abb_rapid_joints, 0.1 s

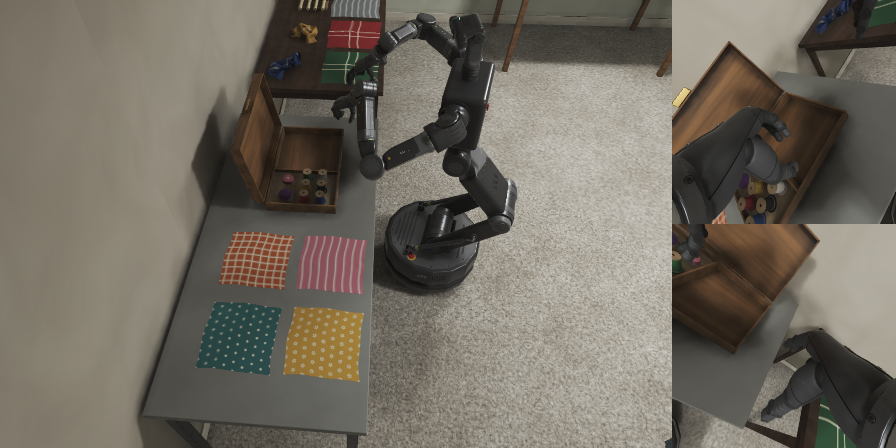R joints 96 45 -80 117 67 -80 58, 470 -122 1052, 0 0 -100, 97 26 0, 96, tips 15 -12 123, 23 106 124, 6 106 125, -10 40 66, -21 39 60. L joints 65 35 -40 118 52 -104 41, 470 140 1052, 0 0 -100, -97 26 0, 40, tips 15 -20 124, 24 -74 125, 7 -75 125, -10 -40 66, -21 -39 60. Torso joints 294. Base. Camera -24 1657 2336, 21 -58 -78, -95 -32 -2
T_ROB_R: MoveAbsJ [95.9,44.7,-79.8,117.0,66.9,-80.2,58.1], vmax, fine, tool0;
T_ROB_R: g_MoveTo 96.0;
T_ROB_R: Set_thumb [15.1,-12.3,123.0];
T_ROB_R: Set_index [23.3,105.6,124.3];
T_ROB_R: Set_middle [5.9,106.3,125.3];
T_ROB_R: Set_ring [-10.0,40.1,66.2];
T_ROB_R: Set_little [-21.0,38.5,60.4];
T_ROB_L: MoveAbsJ [64.6,34.9,-39.7,117.9,52.2,-103.7,41.2], vmax, fine, tool0;
T_ROB_L: g_MoveTo 39.9;
T_ROB_L: Set_thumb [15.0,-19.5,124.3];
T_ROB_L: Set_index [23.9,-74.1,125.2];
T_ROB_L: Set_middle [6.6,-74.6,125.2];
T_ROB_L: Set_ring [-9.8,-40.2,66.1];
T_ROB_L: Set_little [-21.4,-39.1,59.6];
Set_torso [294.3];
Set_base [0.0,0.0,0.0];

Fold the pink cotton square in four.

T_ROB_R: Set_thumb [14.9,-12.0,123.1];
T_ROB_R: Set_index [23.1,105.6,124.2];
T_ROB_R: Set_ring [-10.4,40.4,66.6];
T_ROB_R: Set_little [-20.6,38.4,60.9];
T_ROB_L: g_MoveTo 40.1;
T_ROB_L: Set_thumb [14.9,-19.9,124.4];
T_ROB_L: Set_index [24.1,-73.5,125.3];
T_ROB_L: Set_middle [6.5,-73.9,125.5];
T_ROB_L: Set_ring [-9.6,-40.3,65.7];
T_ROB_L: Set_little [-20.9,-39.1,59.4];
Set_base [1.9,36.6,1.0];
